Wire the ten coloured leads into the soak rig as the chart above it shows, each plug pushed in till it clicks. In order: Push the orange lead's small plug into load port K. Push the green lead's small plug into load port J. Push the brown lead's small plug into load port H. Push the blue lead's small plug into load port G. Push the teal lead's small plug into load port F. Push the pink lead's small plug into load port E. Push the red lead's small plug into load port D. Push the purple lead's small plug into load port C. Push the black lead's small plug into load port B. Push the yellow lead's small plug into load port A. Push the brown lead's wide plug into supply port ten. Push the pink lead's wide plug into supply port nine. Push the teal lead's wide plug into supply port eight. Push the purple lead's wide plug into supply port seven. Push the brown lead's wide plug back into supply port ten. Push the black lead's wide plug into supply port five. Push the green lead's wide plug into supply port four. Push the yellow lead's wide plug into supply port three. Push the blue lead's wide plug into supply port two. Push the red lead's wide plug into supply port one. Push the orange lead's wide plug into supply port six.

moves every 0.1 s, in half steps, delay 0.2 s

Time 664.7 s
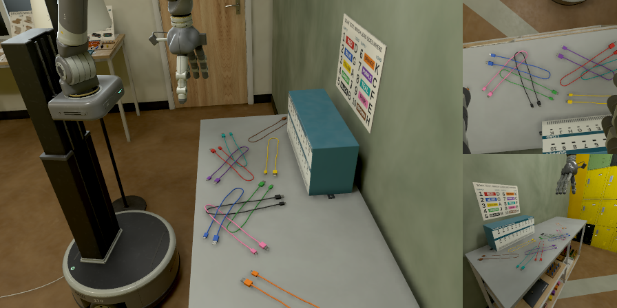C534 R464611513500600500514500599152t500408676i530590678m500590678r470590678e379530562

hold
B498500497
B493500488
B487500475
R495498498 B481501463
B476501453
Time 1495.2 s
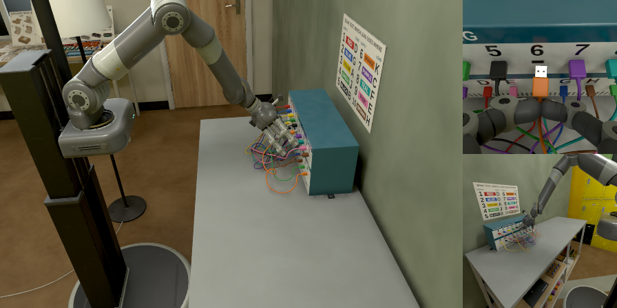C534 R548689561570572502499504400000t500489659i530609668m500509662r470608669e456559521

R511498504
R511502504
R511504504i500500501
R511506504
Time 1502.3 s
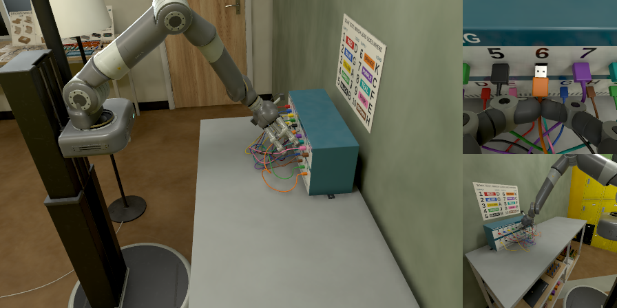C534 R549689562568573497497499400000t500489659i530611668m500509662r470610668e456560525

R504498499
hold
R506498497
hold
R506498499
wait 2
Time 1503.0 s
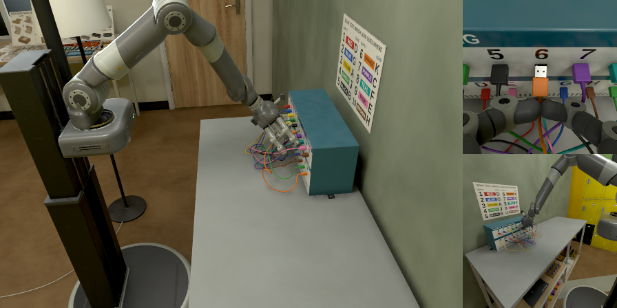C534 R549689562568573497497499400000t500489659i530611668m500509662r470610668e456560525

hold
R506498497
R508498499
R510498498
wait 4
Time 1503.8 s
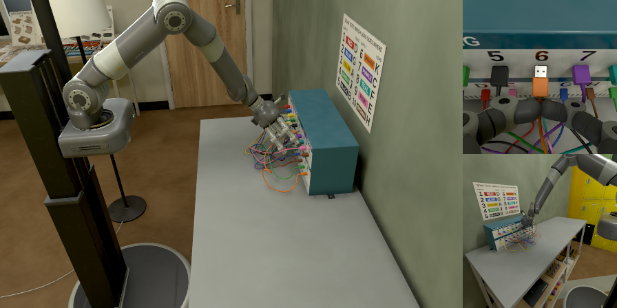C534 R549689562568573497497499400000t500489659i530611668m500509662r470610668e456560525

R508500497
R508502497
hold
R510500498
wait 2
R509498496503500491500
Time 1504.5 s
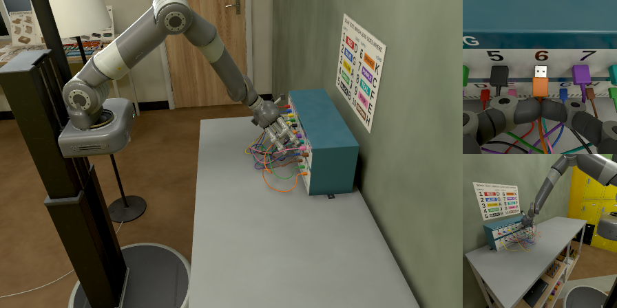C534 R549689562568573497497499400000t500489659i530611668m500509662r470610668e456560525

R509494494503498481500
R509490494504498477500
R511488496506500477500
R514486497504500475500
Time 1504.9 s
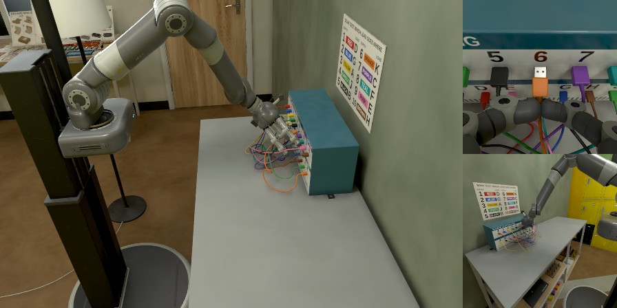C534 R550689561573569498498499400000t500489659i530610668m500509662r470610668e457561522

R518484497504498477500
R518486497503498485500
R516490497
hold
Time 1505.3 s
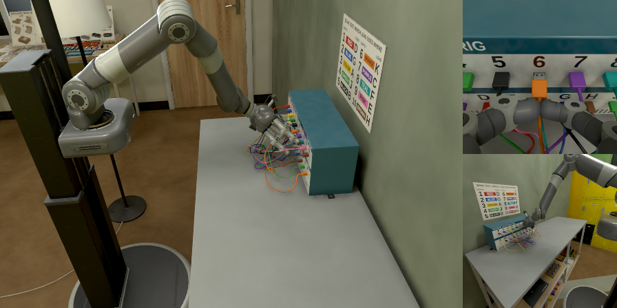C534 R550687561583556501500503400000t500489659i530610668m500509661r470610668e460565517

hold
R514496497
R516496497
R520496498
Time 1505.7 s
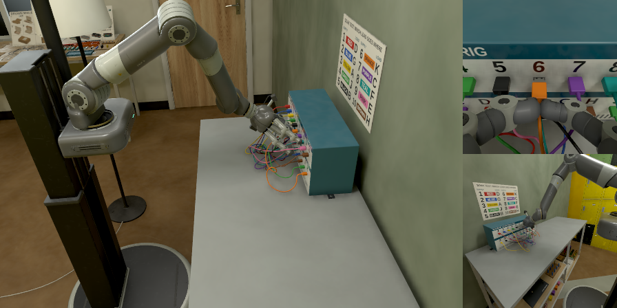C534 R551686561584554502500503400000t500489659i530610668m500509661r470610668e460566517

R522496498500502498500
R524496498
R526496497
R528496497
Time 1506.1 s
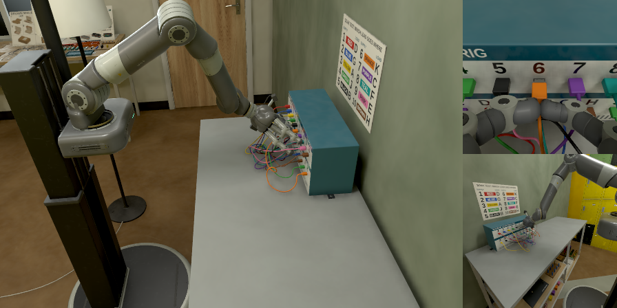C534 R551686561584554502500503400000t500489658i530610668m500509661r470610668e460566517

R530496497
R532496496
R532496496
R532496496
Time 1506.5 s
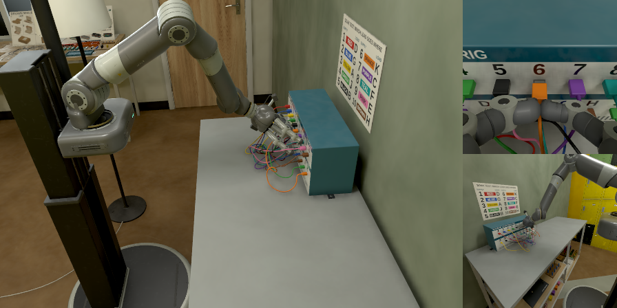C534 R552686561584554502500503400000t500489658i530610668m500509660r470610668e460566517

hold
hold
R518502497
R512502498
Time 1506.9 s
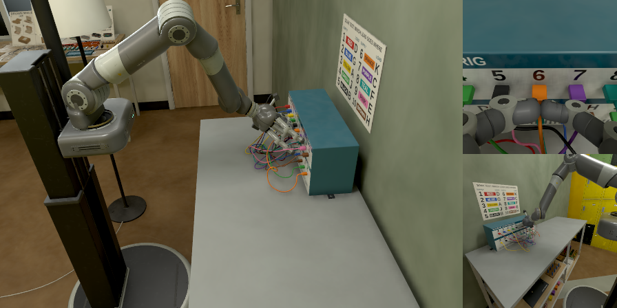C534 R553685561584554502500503400000t500489658i530610668m500509660r470610668e460566517

R504500499t500501500i500504498m500497499r500504498
R498500500t500497500i500510493m500502500r500510493
R498496500t500495500i500512490m500506500r500512490
R496492501t500494500i500507494m500507500r500509492
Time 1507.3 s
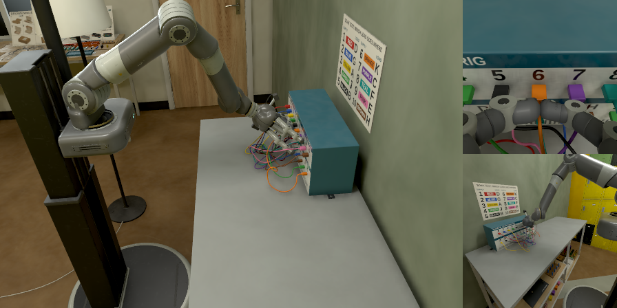C534 R553685561585553501499503400000t500488658i530614666m500509661r470614666e460566517

R496486503t500495500i500505496m500507500r500506495
R497484505i500505496
R495486515t500499500i500505496m500501500r500502499
R492492526m500499500
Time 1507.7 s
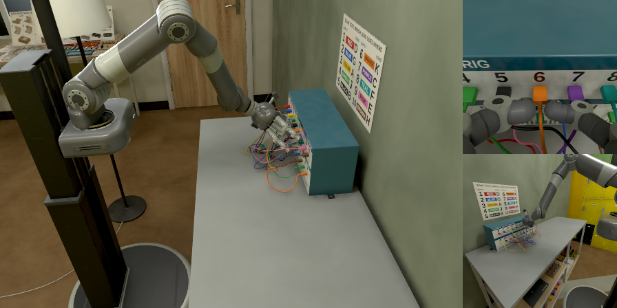C534 R552683562585553501500503400009t500483658i530621660m500515660r470624657e459564518

R486492525500502502500
R479492520501506504500
R470488514499506506500t500501500
R462486515499504508500
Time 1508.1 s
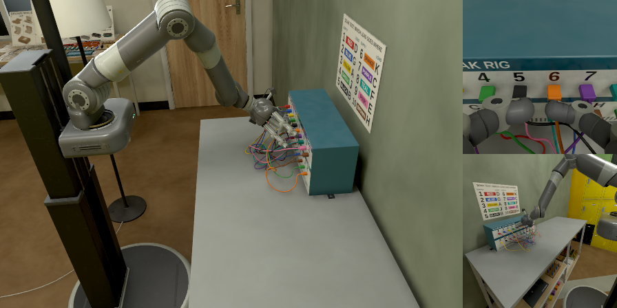C534 R550681566584554501498504400010t500482658i530624657m500515660r470624658e458562521

R458478516500502510500e473466507
R458474516501502514500
R463466511501500516500
R469464510501498516500
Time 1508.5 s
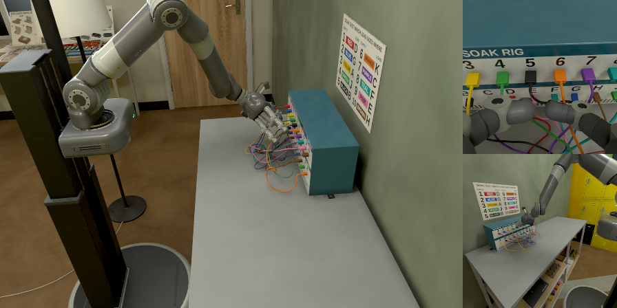C534 R541677570580560499496503400009t500483658i530625657m500515660r470624658e453556524

R483476505500500512500
R494492503
hold
R502500500
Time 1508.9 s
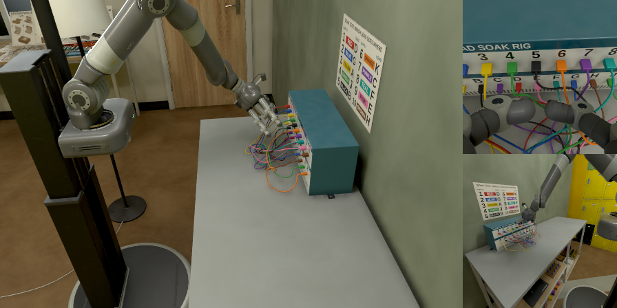C534 R535671571574567499495503400009t500483658i530625657m500515660r470624658e445547525

R499498496t500498500m500502500
R498492478500498500500
R498488456498496500500
R498486431498496500500
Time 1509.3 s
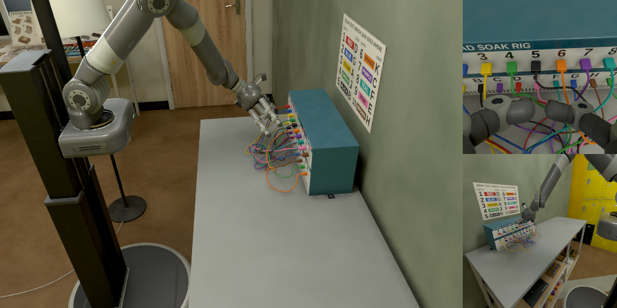C534 R535671571574567499496503400010t500482658i530625657m500516660r470624658e445547525

R498486419498496500500
R500490413496494501500
R504494410496494501500
R507500415498494500500e485496442
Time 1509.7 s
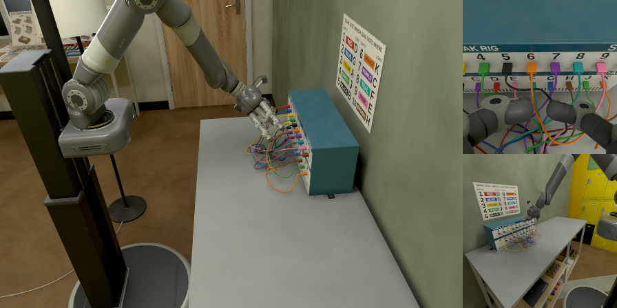C534 R535668555574567500499501400012t500481658i530625657m500517660r470624658e440543518

R507502428500496502500e490502445
R506504444500496502500
R505504458
R502502477
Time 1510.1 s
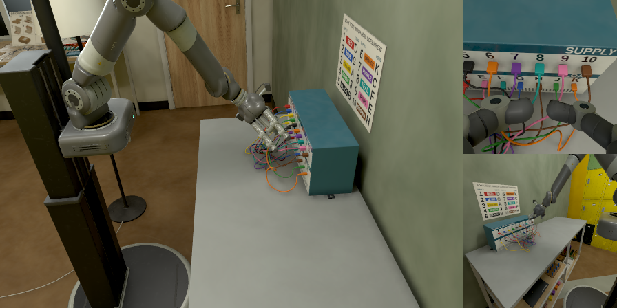C534 R537668538573568502503500400012t500481658i530625657m500517660r470624658e436542506

hold
hold
hold
R511514492501502496500t500502499i500499501m500498499r500500499
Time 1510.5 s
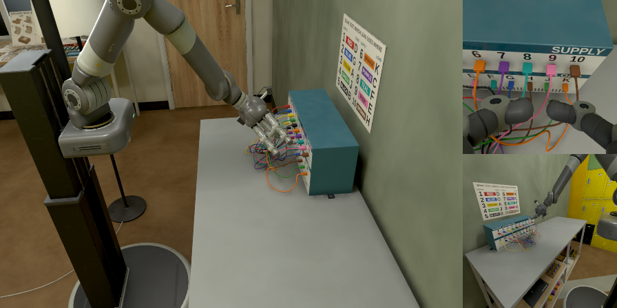C534 R537668534573568503504500400012t500481658i530625657m500517660r470624658e435542502

R524528486502502489500i500495504m500497499r500498502
R535538481503504485500t500501500i500499500m500499500r500501499
R539540481503504483500t500502499i500497503m500498499r500501499
R536538487503504485500t500502500i500495504r500499501
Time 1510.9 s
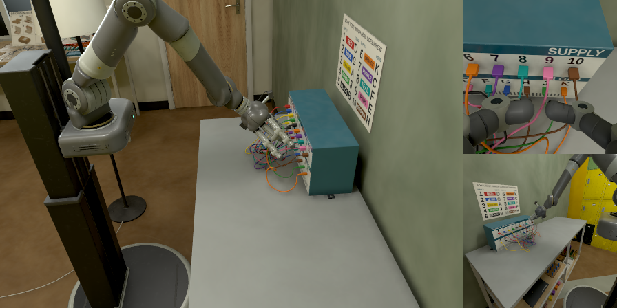C534 R541672532576564502503501400009t500482657i530622659m500515659r470621661e439546498

R533534492503504485500i500493506r500497502
R528528497502502487500t500500501i500503497m500500501r500504496
R522520498503500491500t500501500i500506495m500498500r500502498
R510510500501500496500t500499500i500512490m500500501r500506495
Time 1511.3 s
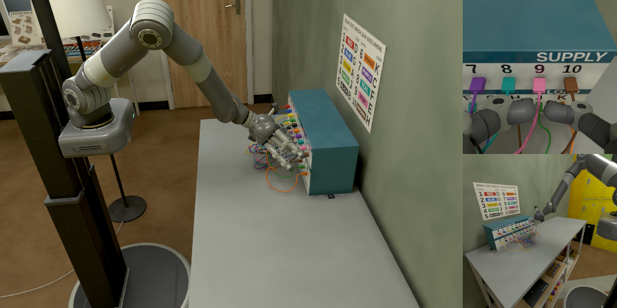C534 R549680529583556501500503400007t500484657i530614666m500514659r470618662e448560490

Ri500508493
R500498500500500498500i500505496m500501501r500502498
R500500500i500502498
hold
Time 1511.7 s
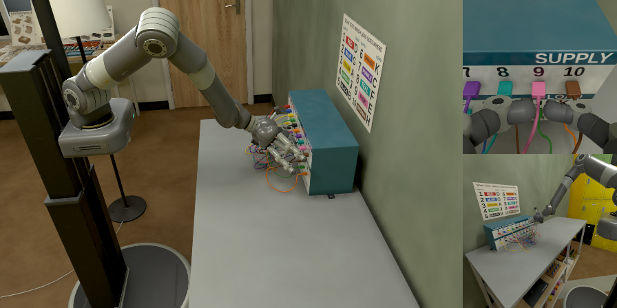C534 R551682529585553502500503400007t500483657i530624658m500514660r470625657e451565488

hold
R504504501
R509510503
R511512502
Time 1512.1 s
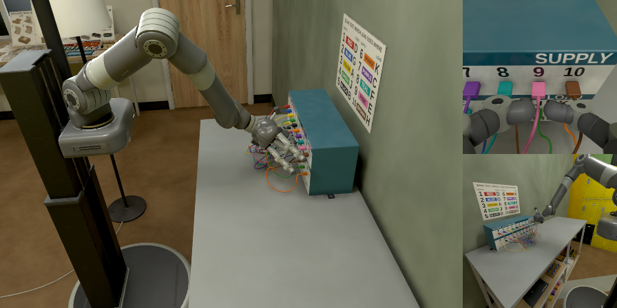C534 R551682529585553502500503400008t500483657i530625657m500514660r470624657e451565488

R508512501
R506508499
R504506499
R504506499t500500501
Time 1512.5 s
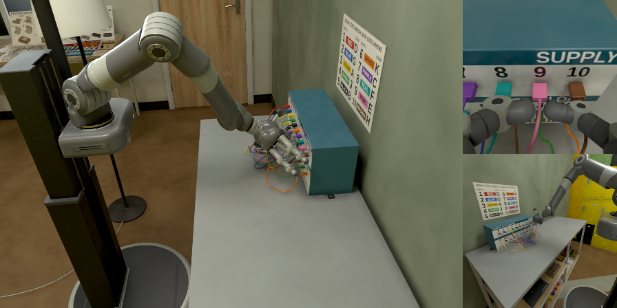C534 R553685529585553502500503400008t500483657i530625657m500514660r470625657e453568488

Rm500501500
hold
hold
Rt500505500m500496500
hold
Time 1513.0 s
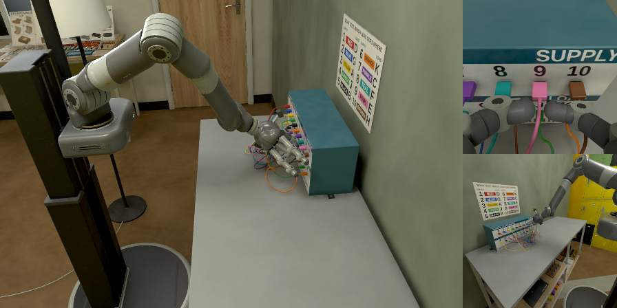C534 R553685529585553502500503400008t500483658i530625657m500514660r470625657e454568488

Rt500505500m500495500
Rt500505500m500495500
Rm500495500
Rt500500499m500495500
